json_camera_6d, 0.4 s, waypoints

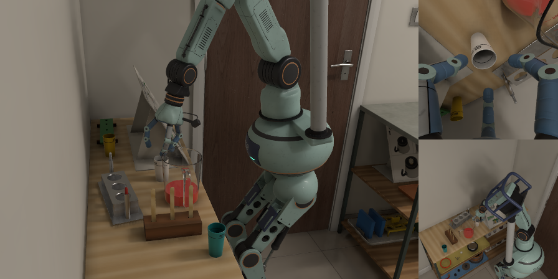R -156 27 1354, -28 93 24, -68 -2 -73, 66, tips 0 -41 146, 35 20 146, -35 21 147. Base. Camera 697, 3 -91 -41
{"arm": {"position": [-0.156, 0.027, 1.354], "rotation": [0.673, 0.368, -0.641, -0.684, -0.018, -0.729], "gripper": 0.066, "thumb": [0.000, -0.041, 0.146], "index": [0.035, 0.020, 0.146], "middle": [-0.035, 0.021, 0.147]}, "base": [0.000, 0.000, 0.000]}

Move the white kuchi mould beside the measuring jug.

{"arm": {"position": [-0.156, 0.047, 1.363], "rotation": [0.674, 0.361, -0.644, -0.686, -0.018, -0.728], "gripper": 0.055, "thumb": [0.000, -0.035, 0.146], "index": [0.031, 0.018, 0.146], "middle": [-0.031, 0.018, 0.147]}, "base": [0.000, 0.000, 0.000]}
